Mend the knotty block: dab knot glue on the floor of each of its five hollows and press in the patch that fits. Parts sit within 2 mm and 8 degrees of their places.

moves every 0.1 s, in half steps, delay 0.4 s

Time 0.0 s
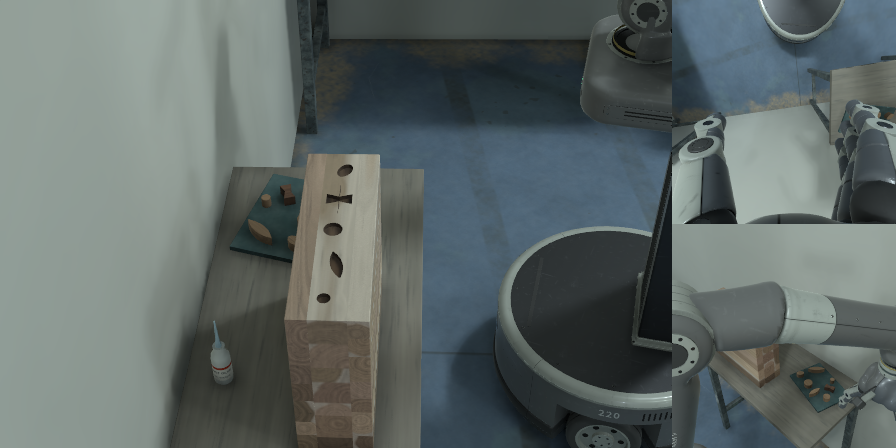C542 R539760746500600500472500404152t500408676i530590678m500590678r470590678e624663703

hold
B496500506
B487500520
B476499538
R504496496 B467498552
R502498496 B463498558
B464498554
B471499545
B481499529
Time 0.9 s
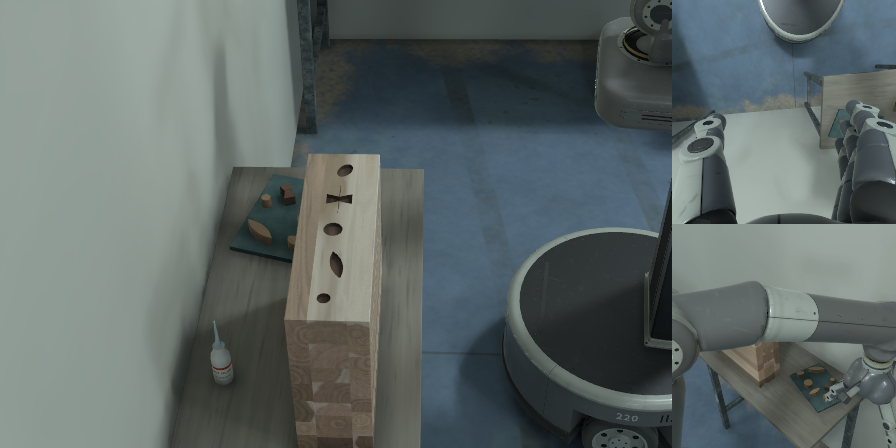C542 R543760731500600500482500402152t500408676i530590678m500590678r470590678e631663697

B493500512
R498502504 B504500507
B512500515
B518500528
R498500496 B524501538
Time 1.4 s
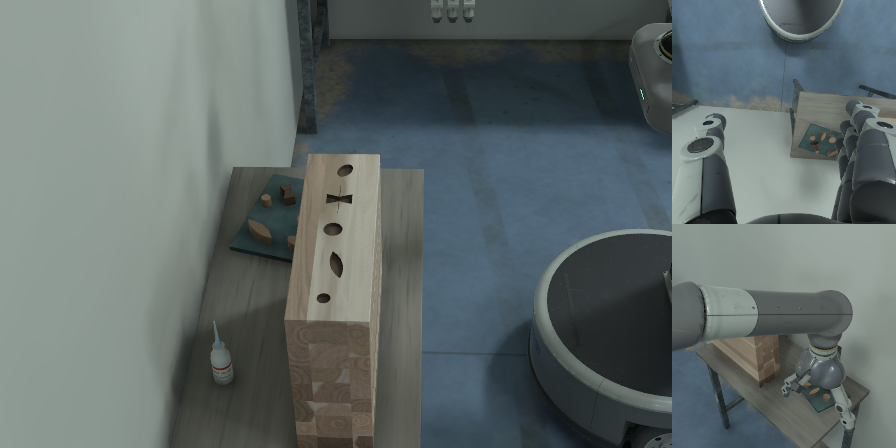C542 R551759711500600500496500400152t500408676i530590678m500590678r470590678e644663689

B530501547
B536502555
R498500498 B540502562
R500500496 B544503567
B547503572
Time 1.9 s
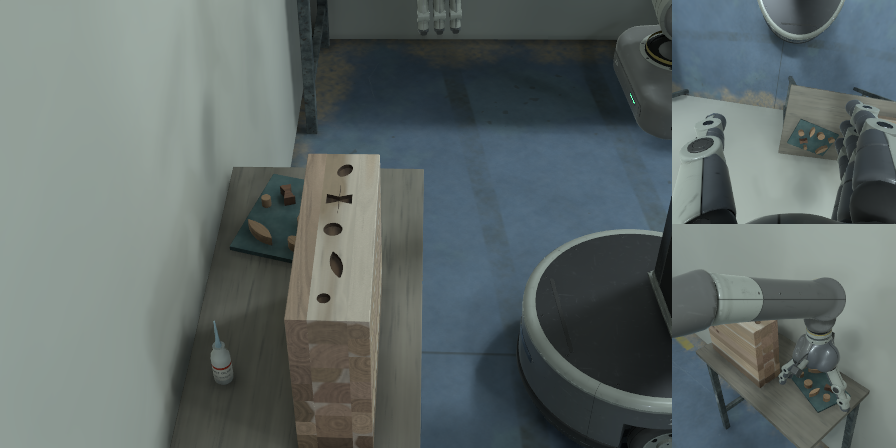C542 R540759699500600500506500400152t500408676i530590678m500590678r470590678e636663687

B549503576
B550504578
B551504579
B551504576
B549504574
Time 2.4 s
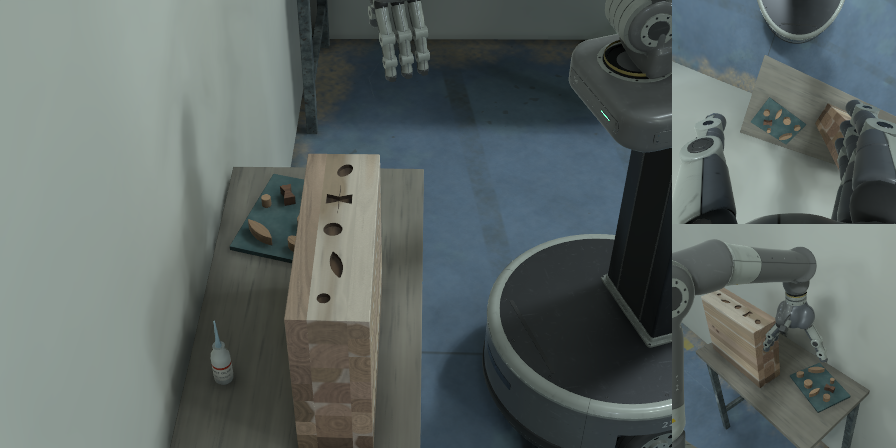C542 R517760661500600500530500405152t500408676i530590678m500590678r470590678e614663674

B547503571
B544503566
B540503561
B535502553
B530502544
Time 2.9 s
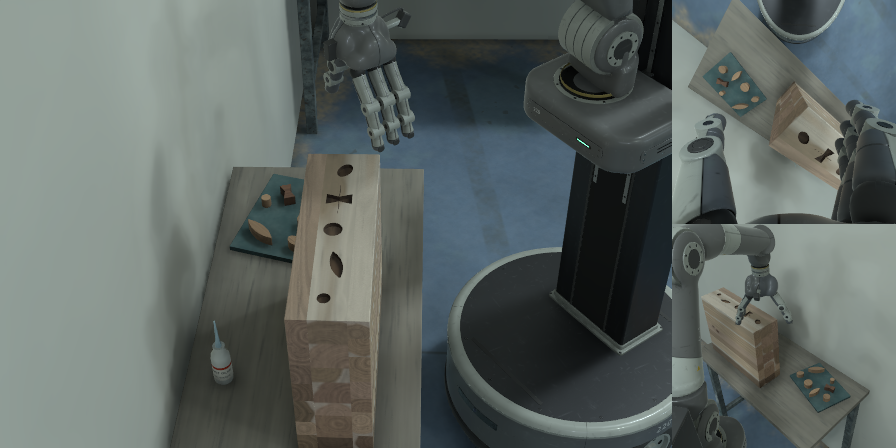C542 R504760606500600500559500419152t500408676i530590678m500590678r470590678e590663646

B524501536
R500500502 B517501526
B510501517
R498498504
hold
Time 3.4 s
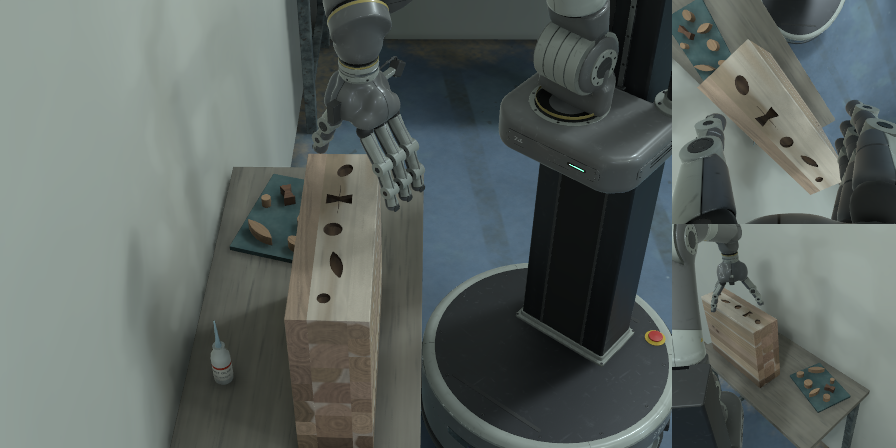C542 R504760571500600500574500433152t500408676i530590678m500590678r470590678e581663628

R500500502
hold
hold
hold
hold
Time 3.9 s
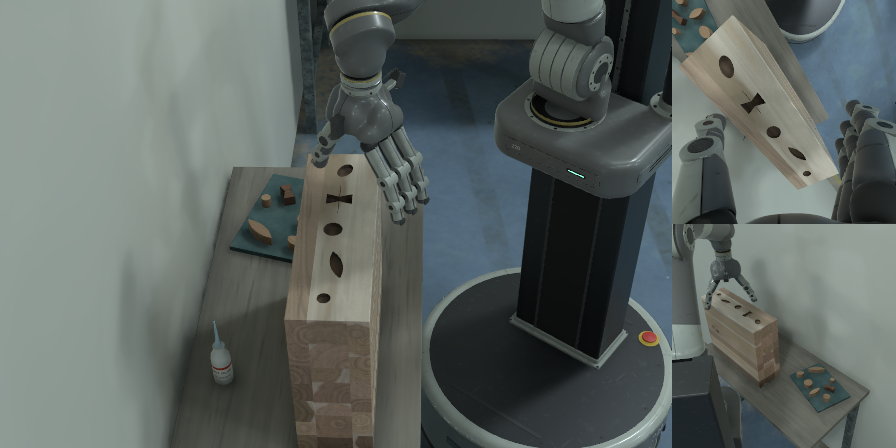C542 R505760567500600500576500435152t500408676i530590678m500590678r470590678e580663625

R496498500498508496500t500508500i500492500m500492500r500492500 B500500500
R492498499493516491500t500512500i500488500m500488500r500488500
R486498499489524485500t500511500i500489500m500489500r500489500
R482496499486530479500t500509499i500490499m500490499r500490499
R482494497486534477500t500507499i500489499m500489499r500489499
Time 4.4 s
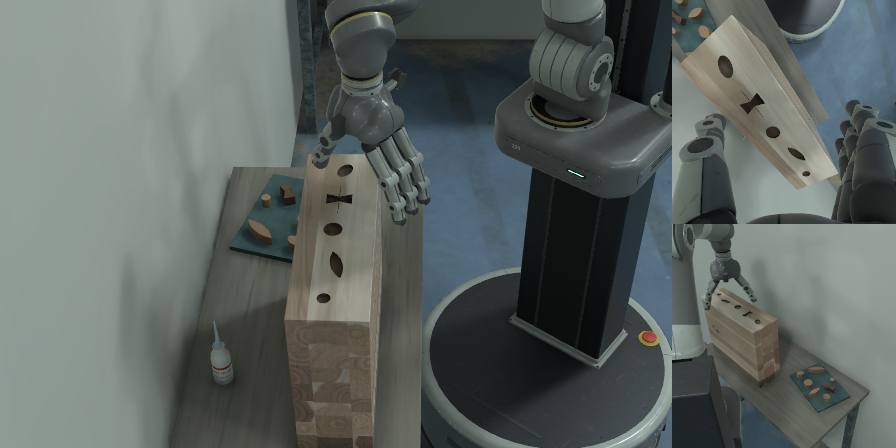C542 R505760567500600500575500434152t500408676i530590678m500590678r470590678e580663625

R480494498484538475500t500507500i500489500m500489500r500489500
R482496497482538475500t500506500i500488500m500488500r500488500
R482496499482538475500t500507500i500487500m500487500r500487500
R482496499484538475500t500508499i500488500m500488500r500488500
R482496499484538477500t500509499i500488500m500488500r500488500
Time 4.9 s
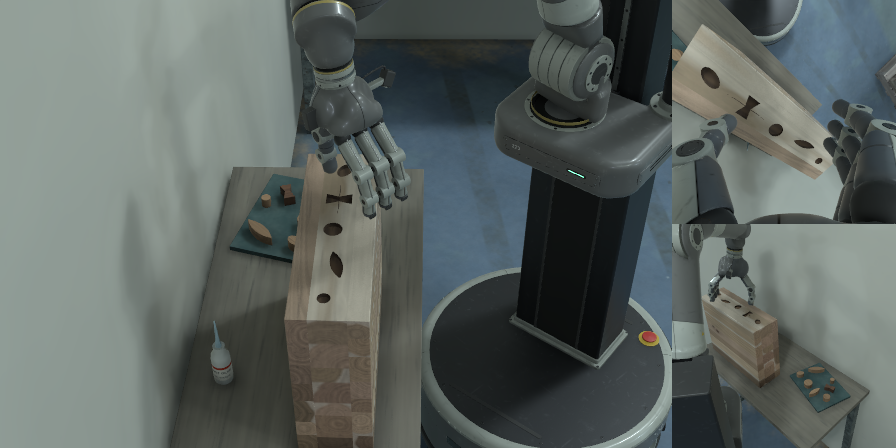C542 R501758566516598487553480418123t500424676i530570678m500570678r470570678e574665623

R482496497484538477500t500509499i500488500m500488500r500488500
R484494497484538475500t500510500i500488500m500488500r500488500
R482496499484538475500t500511500i500488500m500488500r500488500
R484498499482538475500t500512500i500488500m500488500r500488500
R486496499482538477500t500511500i500495500m500495500r500495500
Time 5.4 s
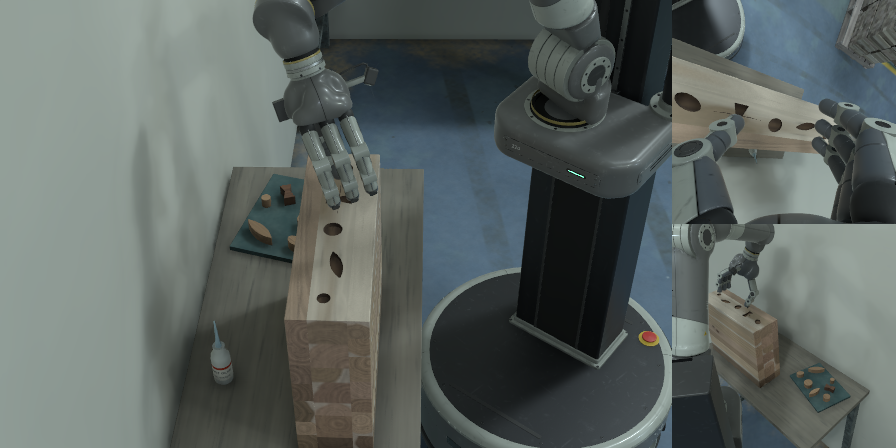C542 R496757564529588461509457410091t500435676i530550678m500550678r470550678e565668623

R484496499482538477500t500512500i500495500m500495500r500495500
R484496499484538475500t500512500
R484496497484538475500t500512500
R486496497484536477500t500503500i500497500m500497500r500497500
R486496497484538477500t500510498i500494499m500494499r500494499
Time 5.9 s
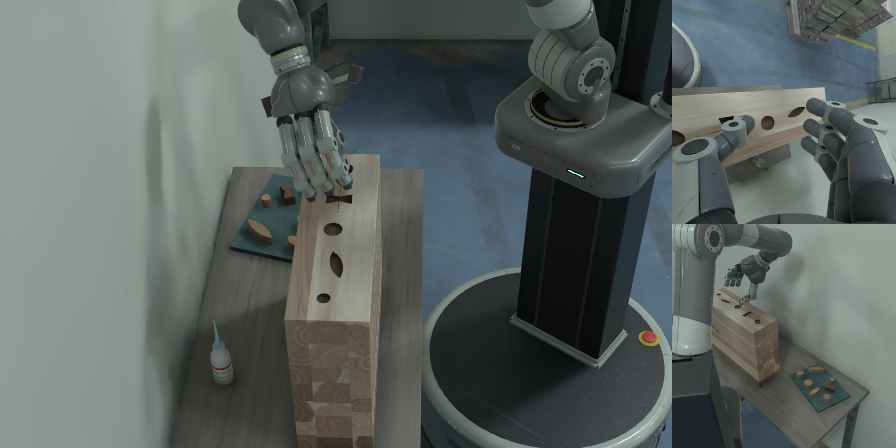C542 R492755563530574440471448420064t500449676i530537678m500537678r470537678e562669625

R486496499482538477500t500502500i500499500m500499500r500499500
R486496499482538477500t500509498i500497499m500497499r500497499
R486496497484538477500t500500501i500503501m500503501r500503501
R488496495484538475500i500503500m500503500r500503500
R488496495484538477500
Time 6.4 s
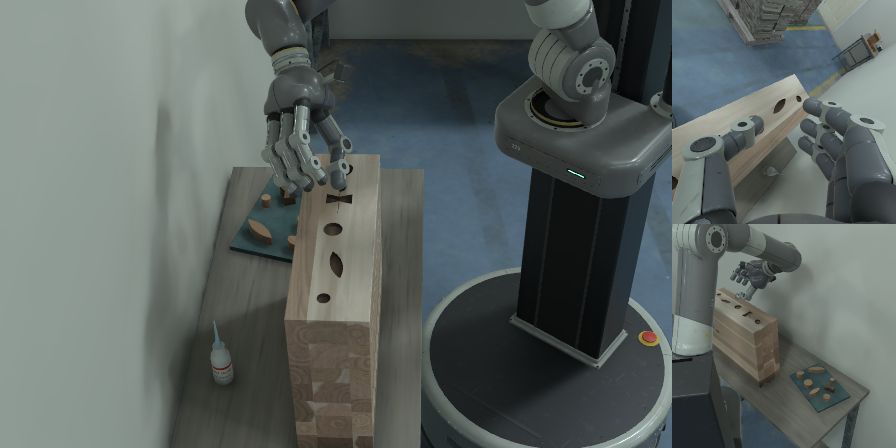C542 R487754562519556419430449449045t500463675i530531678m500531678r470531678e561669628

R488496497486536479500
R494498500491522487500
R498500500
hold
R500500500500500500500
